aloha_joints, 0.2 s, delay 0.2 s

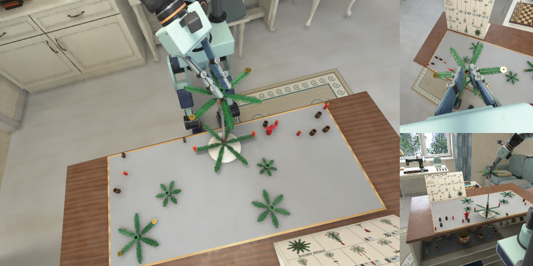R joints 41 -1 24 99 32 64 -63, 521 -12 426, 45 35 -82, 60 -80 -1, 20. Torso joints 336. Camera 842 -82 849, -44 -1 -90, 23 97 -13
[0.713, -0.015, 0.418, 1.727, 0.550, 1.109, -1.107, 0.15, 0.336]

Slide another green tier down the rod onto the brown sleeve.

[0.694, 0.023, 0.411, 1.921, 0.608, 0.909, -1.238, 0.00, 0.336]
